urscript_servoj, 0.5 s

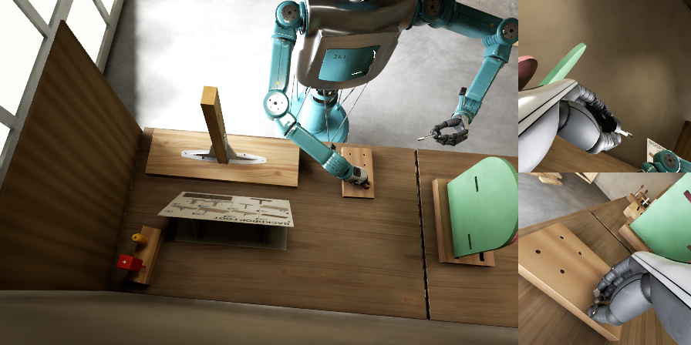R joints 79 18 -83 64 98 -53 -45, 565 -22 37, 0 1 -100, 17 99 1, 27, tips 15 26 125, 21 68 125, 4 66 125. L joints 64 77 -84 108 57 39 85, 499 230 258, 18 -98 0, -89 -17 -42, 22, tips 15 -27 124, 21 -65 125, 4 -62 126. Torso joints 290. Base. Camera 943 -428 1294, -33 4 -94, 9 100 1
servoj([1.3704, 0.3157, -1.4400, 1.1154, 1.7154, -0.9334, -0.7785]) # right
rq_move(185) # right
set_thumb([0.015, 0.026, 0.125]) # right
set_index([0.021, 0.068, 0.125]) # right
set_middle([0.004, 0.066, 0.125]) # right
servoj([1.1134, 1.3360, -1.4606, 1.8891, 0.9956, 0.6819, 1.4812]) # left
rq_move(196) # left
set_thumb([0.015, -0.027, 0.124]) # left
set_index([0.021, -0.065, 0.125]) # left
set_middle([0.004, -0.062, 0.126]) # left
set_torso([0.290])
set_base([0.000, 0.000, 0.0000])

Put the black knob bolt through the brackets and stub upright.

servoj([1.3677, 0.3104, -1.4419, 1.1063, 1.7135, -0.9335, -0.7822]) # right
rq_move(212) # right
set_thumb([0.015, 0.031, 0.124]) # right
set_index([0.021, 0.063, 0.125]) # right
set_middle([0.004, 0.062, 0.125]) # right
servoj([1.1142, 1.3345, -1.4606, 1.8865, 0.9944, 0.6823, 1.4837]) # left
rq_move(235) # left
set_thumb([0.017, -0.043, 0.120]) # left
set_index([0.021, -0.054, 0.122]) # left
set_middle([0.005, -0.056, 0.123]) # left
set_base([0.000, 0.000, 0.0001])
